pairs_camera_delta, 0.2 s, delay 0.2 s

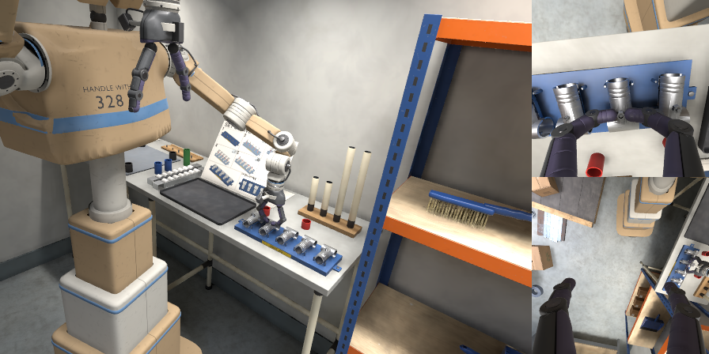R -191 -146 624, -11 91 39, 39 -32 86, 126, tips 0 -74 146, 0 74 147. L 15 171 1205, -11 92 39, -76 -33 56, 9, tips 0 14 129, 0 -12 130. Base. Camera 670, 10 -92 -39

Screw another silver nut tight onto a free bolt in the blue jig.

R: position x=+0 y=+0 z=+0 | L: position x=+1 y=+0 z=+0 rotation rx=-5.7 ry=+47.2 rz=+20.0 grip=-9 thumb thumb_x=+0 thumb_y=-4 thumb_z=-2 index index_x=+0 index_y=+5 index_z=-3 | base forward=+0 left=+0 turn_left=+0.0
